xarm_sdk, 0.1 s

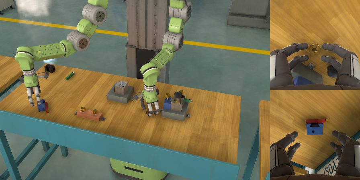R 521 -435 79, 0 0 -100, 82 58 0, 93, tips 19 -54 146, 18 54 146, -18 53 147, -18 -54 146. L 369 154 7, 0 0 -100, -75 -66 0, 33, tips 18 25 131, 18 -25 130, -18 -25 130, -18 25 130. Base. Camera 1528 488 991, -77 -28 -57, -32 95 -2
right.set_servo_cartesian([521.5, -434.7, 78.9, -179.9, 0.1, 125.2])
right.set_gripper_position(624)
right.move_thumb(18.6, -54.2, 146.2)
right.move_index(18.4, 54.4, 146.4)
right.move_middle(-18.4, 53.3, 146.8)
right.move_ring(-18.4, -53.7, 146.1)
left.set_servo_cartesian([369.4, 153.5, 7.0, 179.8, 0.0, -48.7])
left.set_gripper_position(224)
left.move_thumb(18.4, 24.6, 130.7)
left.move_index(18.4, -24.6, 130.4)
left.move_middle(-18.4, -24.6, 130.4)
left.move_ring(-18.4, 24.6, 130.4)
base.move(0.0, 0.0, 0.0)

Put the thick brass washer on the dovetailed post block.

right.set_servo_cartesian([521.4, -434.8, 78.9, -179.9, 0.1, 125.2])
right.set_gripper_position(625)
right.move_thumb(18.5, -54.3, 146.2)
right.move_index(18.4, 55.0, 146.0)
right.move_middle(-18.4, 53.6, 146.8)
right.move_ring(-18.4, -53.8, 146.0)
left.set_servo_cartesian([369.4, 153.1, -1.4, 179.9, -0.1, -48.7])
left.set_gripper_position(225)
left.move_thumb(18.4, 24.8, 131.0)
left.move_index(18.4, -23.9, 130.7)
left.move_middle(-18.4, -23.9, 130.7)
left.move_ring(-18.4, 23.9, 130.7)
base.move(0.1, 0.0, 0.0)
